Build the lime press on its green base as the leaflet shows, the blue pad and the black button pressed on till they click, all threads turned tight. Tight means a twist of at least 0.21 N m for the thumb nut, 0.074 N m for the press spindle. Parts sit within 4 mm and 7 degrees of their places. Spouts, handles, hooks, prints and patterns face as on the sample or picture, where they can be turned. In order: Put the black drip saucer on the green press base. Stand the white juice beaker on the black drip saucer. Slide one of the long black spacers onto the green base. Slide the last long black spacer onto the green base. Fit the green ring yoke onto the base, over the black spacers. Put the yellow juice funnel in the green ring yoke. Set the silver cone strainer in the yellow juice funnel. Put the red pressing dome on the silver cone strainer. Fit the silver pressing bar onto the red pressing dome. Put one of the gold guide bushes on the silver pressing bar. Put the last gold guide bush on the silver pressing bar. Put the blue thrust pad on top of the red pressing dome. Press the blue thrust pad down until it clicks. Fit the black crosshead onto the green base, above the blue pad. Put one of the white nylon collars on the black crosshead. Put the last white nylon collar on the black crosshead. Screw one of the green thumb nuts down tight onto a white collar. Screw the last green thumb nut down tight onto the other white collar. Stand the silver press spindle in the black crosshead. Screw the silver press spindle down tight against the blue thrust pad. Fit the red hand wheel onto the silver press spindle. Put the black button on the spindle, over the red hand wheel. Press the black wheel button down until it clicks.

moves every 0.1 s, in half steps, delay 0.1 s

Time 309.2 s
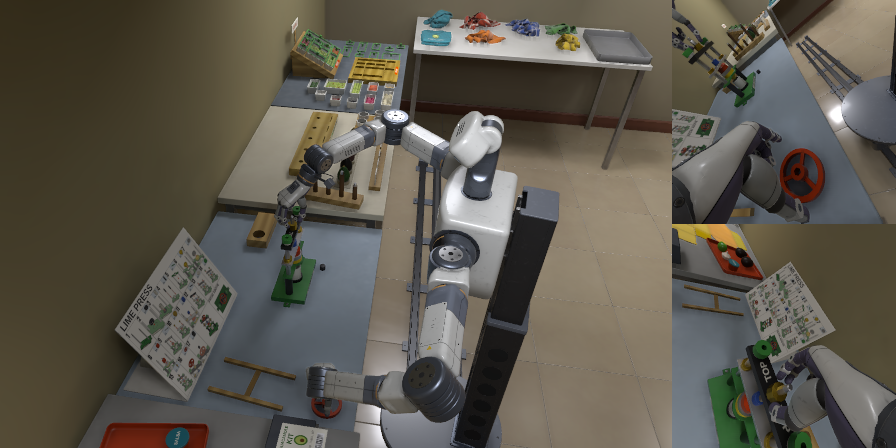C538 R472766591500600500414500449031t515523624i523568625m506569625r490540566l478539560e555715658 L502819468500600500503500400069t515511623i515396624m506456574r490460566l478461559e554724406

Rt500509500i500498500m500495500
Rt500502499i500497499m500498499
Rt501513496i499492497m500494496r500500498l501501498
Rt502522492i498486495m500488494r500500497
Rt503525491i497485495m499486494l501501497
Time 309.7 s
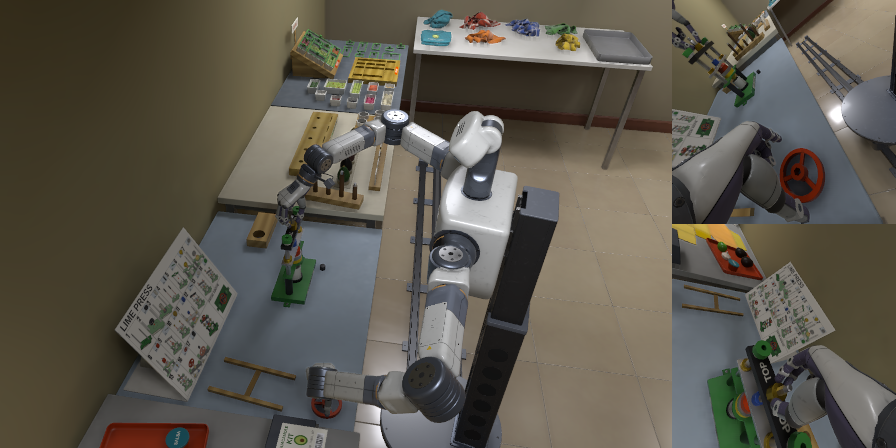C538 R472765591500600500414500449020t515528624i524563625m506564625r490540565l479539559e555715658 L502819468500600500503500400069t515511623i515396624m506456574r490460566l478461559e554724406

Rt502521493m499488496r500500497
Rt502514495i499492497m499490496r500500497l500500498
Rt502515495i499491498m500490496l500500498
Rt503517494i499491497m500489495r500500497l500500498
